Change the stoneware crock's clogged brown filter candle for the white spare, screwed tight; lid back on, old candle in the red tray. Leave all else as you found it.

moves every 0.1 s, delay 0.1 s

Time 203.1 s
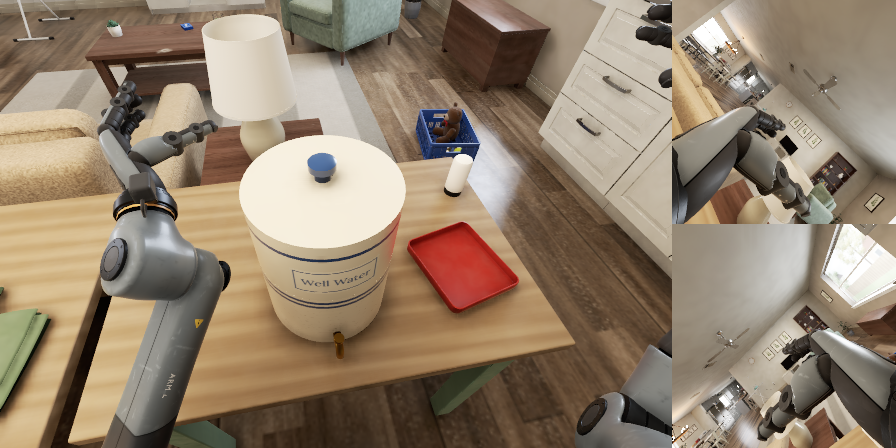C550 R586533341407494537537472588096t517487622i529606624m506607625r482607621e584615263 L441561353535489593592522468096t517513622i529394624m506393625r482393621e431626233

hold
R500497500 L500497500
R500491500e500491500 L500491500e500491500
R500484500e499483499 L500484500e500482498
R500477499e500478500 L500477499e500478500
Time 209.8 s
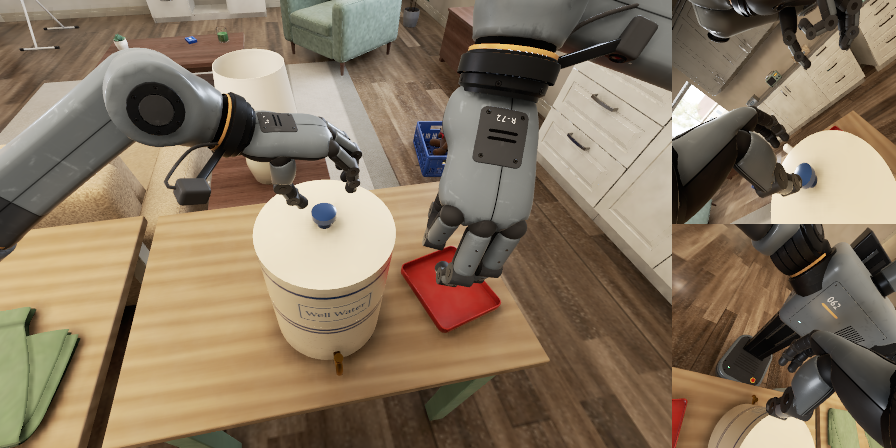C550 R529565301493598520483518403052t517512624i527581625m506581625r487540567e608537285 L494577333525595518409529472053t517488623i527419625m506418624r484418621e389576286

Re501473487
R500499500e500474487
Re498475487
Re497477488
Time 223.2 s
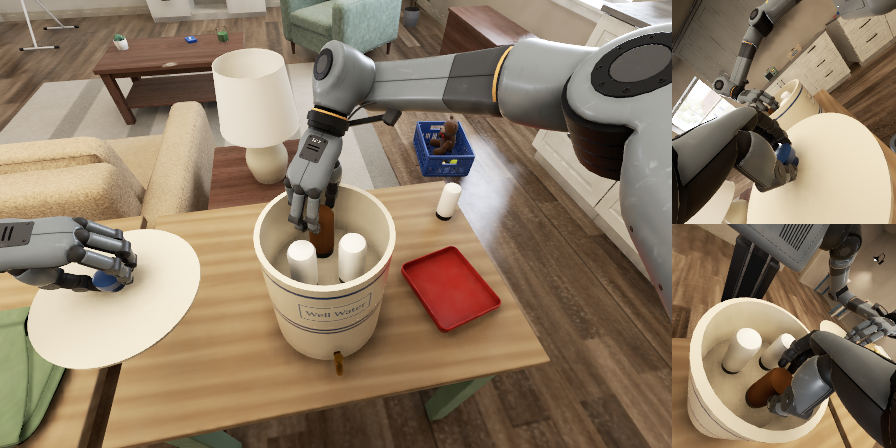C550 R492605346501600499443500418043t517516624i526576624m506576624r487540566e558535309 L420599311525595518409530472025t517474623i525432625m506432624r486438621e385593219

R502501498501506501500t501505499i500498500m500498500
R501500499501483500500t502518497i500493499m500493498r500501498
R501500500500465500500t503530492i499488497m500488496r500500497
R500500500500453500500t503530492i499487497m500486495
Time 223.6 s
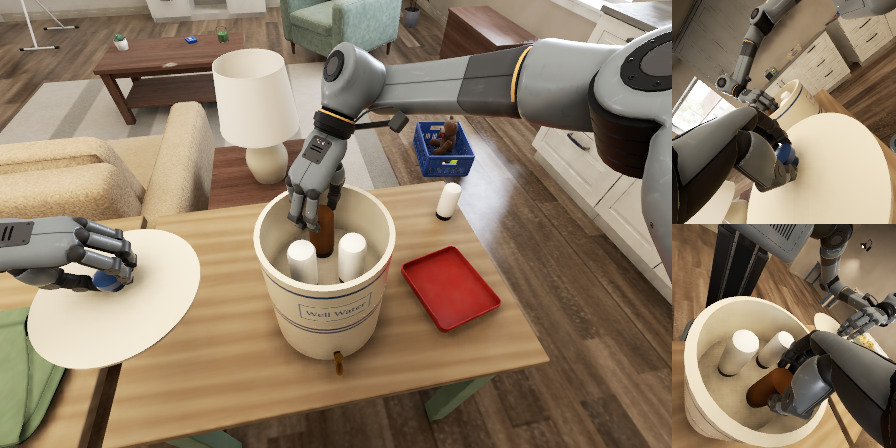C550 R492605346500600500447500415039t517518623i526574624m506574624r487541565e563534309 L420599311525595518409530472025t517474623i525432625m506432624r486438621e385593219

R500500499500447500500i499486497m500485495r500500497
R499499499500445500500t502526493m500486496r500500497
R499499500500445500500t502524494i499488498m500487497
R498499499501445500500t501522495i499489498m500489497r500500497e467489492
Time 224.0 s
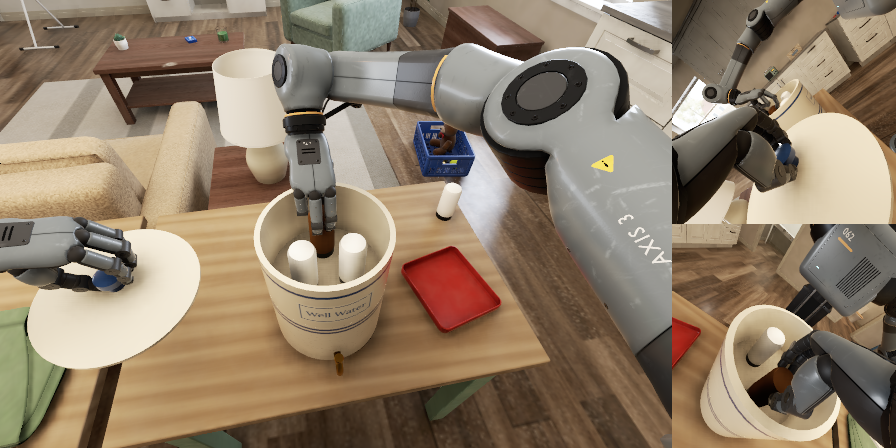C550 R492605346499600500522500402038t517520623i526574624m506574624r487540561e544539309 L420599311525595518409529472025t517474623i525432625m506432624r486438621e385593219

R498499499501445499500t501520496i499490498
R498499499500444499500t501518496i499490498m500490497r500501497
R498499500500444500500t500517497i499491499
R498499500500444500500t500516497m500491498e500465489
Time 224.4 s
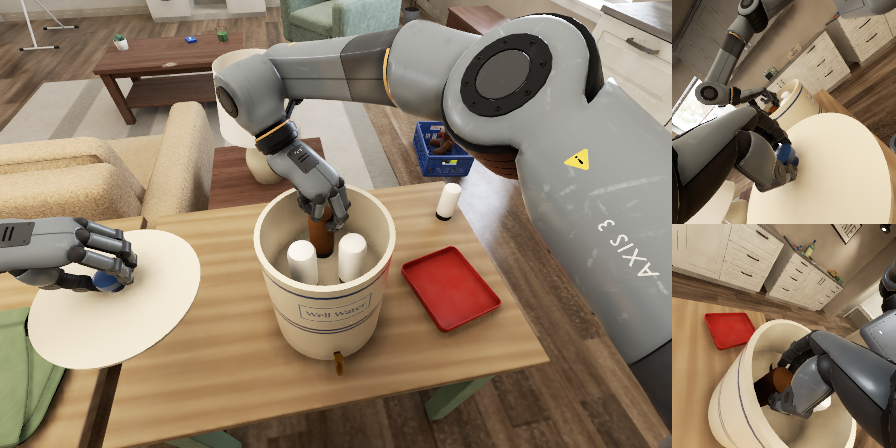C550 R492605346500600500587500450038t517520623i526574624m506574625r487541558e533533306 L420599311525595518409529472025t517474623i525432625m506432624r486438621e385593219

R499499500501444500500t500515497r500501499
R499500500501444500500
R499500500500445500500i499492498r500501499
R499500500500444500500
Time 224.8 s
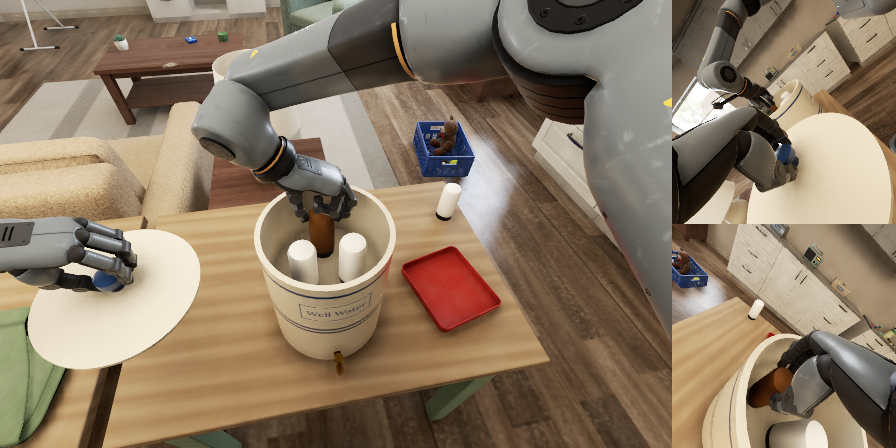C550 R492605346500600500595500531039t516520623i526574625m506575625r487542557e536518302 L420599311525595518409530472025t517474623i525432625m506432624r486438621e385593220

R499500500500445500500t502514498
R499500499500446500500e533479491
R499500499500447500500t503517497
R499500499499451500500
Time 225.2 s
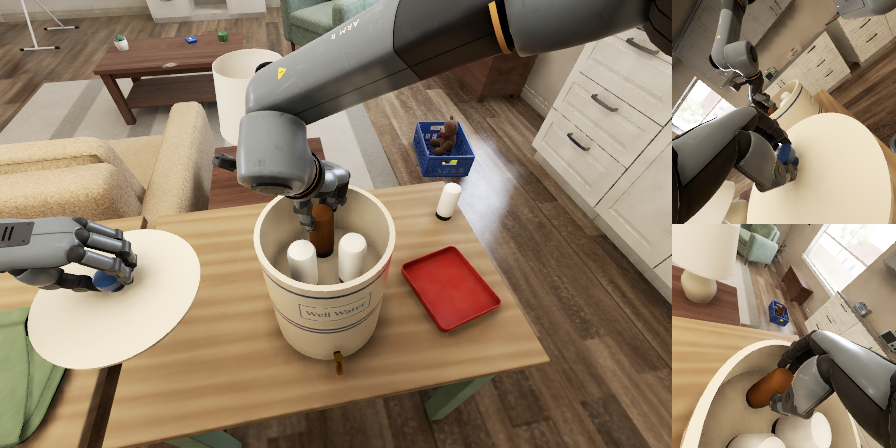C550 R491605346500600500540500592039t515519623i526573624m506574625r486542557e548508298 L420599311525595518409530472025t517474623i525432625m506432624r486438621e385593220

R499501500499458500500
R500501500500475501500
hold
hold
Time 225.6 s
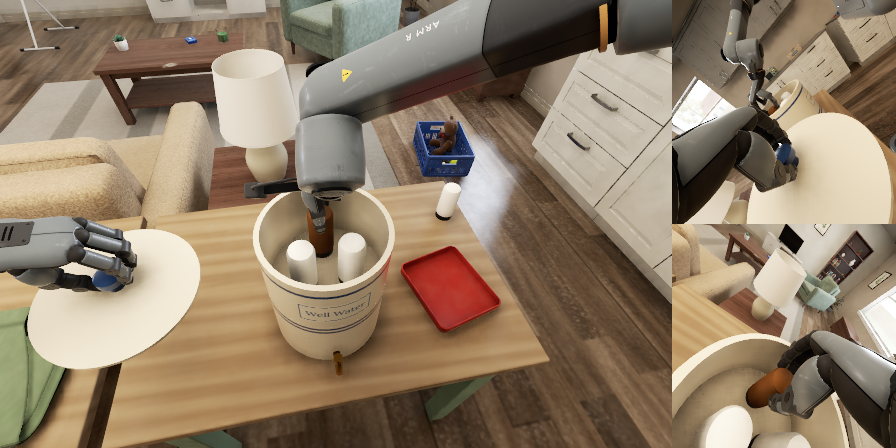C550 R491605345500600500491500600039t516518624i526573624m506574625r486542557e563507297 L420599311525595518409529472025t517474623i525432625m506432624r486438621e384593220

R500500500t502514498i500494499m500493498
R501499500t501505500i500498500m500498500
R501499501t500499500i500501500m500501500
R501499501500503500500t500499500i500501500
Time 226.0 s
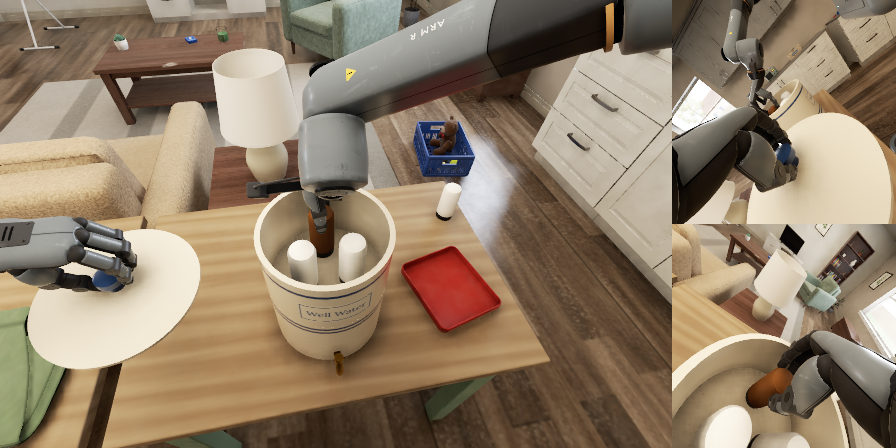C550 R491604345500600500491500600040t516517624i526573624m506574625r486542557e564507296 L420599311525595518409530472025t517474623i525432625m506432624r486438621e385593219

R501499500500518500500t500499500i500502500m500502500e482496500
R501499500500535500500t500498500i500503500m500503500
R500499500500547500500t500497500i500504500m500504500
R500499499500553500500t500497500
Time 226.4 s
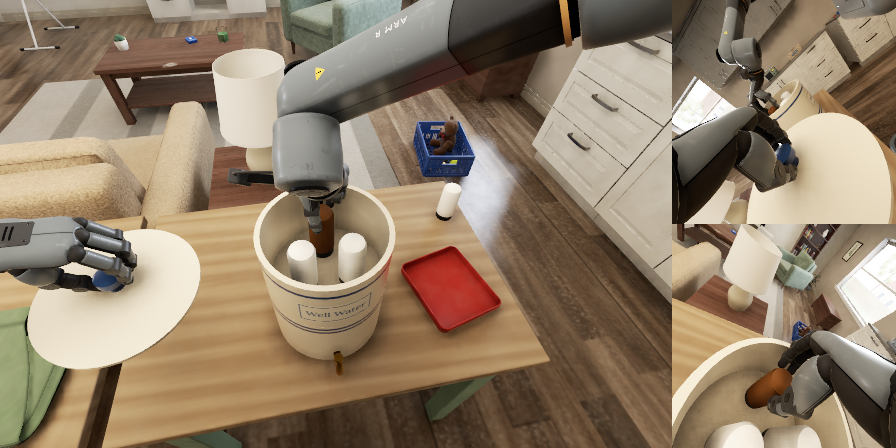C550 R492604346499600500527501596045t516515624i526576624m506576625r486542557e557506297 L420599311525595518409529472025t517474623i525432625m506432624r486438621e385593219

R500499499500555499500m500503500r500499502
R500500499500555499500t501500500m500501500r500499505e463520507
R501500498500554500500i500501500r500499505 Lt503475492i498521492
R501500498500554500500r500499506
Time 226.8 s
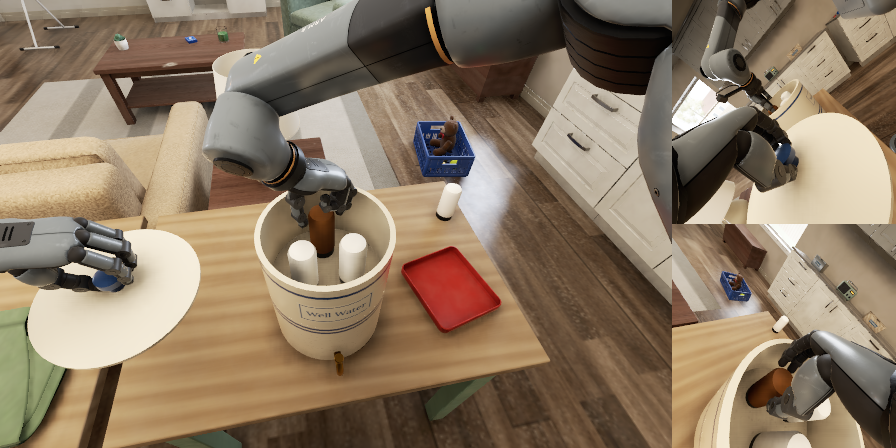C550 R492604346500600500589500545050t516513624i526578624m506580625r487541560e541512300 L420599311525595518409529472025t517474623i525432625m506432624r486438621e385593219

R501500499500555500500t500501500r500499505
R500500499500554500500r500499504
R500500500500554500500
R501500500500554500500r500500501
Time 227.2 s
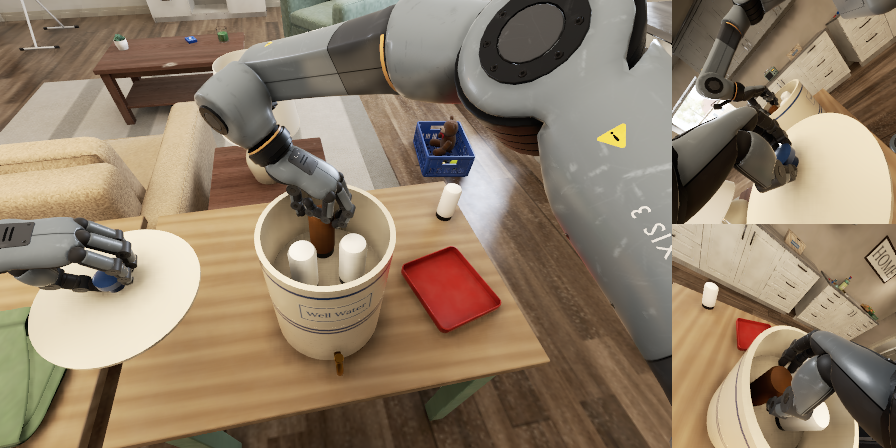C550 R492604345500600500593500464049t517514624i526579624m506580625r487540566e533526304 L420599311525595518409529472025t517474623i525433625m506432624r486438621e385593219

R502500500501554500500r500500501
R502500499501554500500
R502500499500554500500e524509507
R502500500500554500500
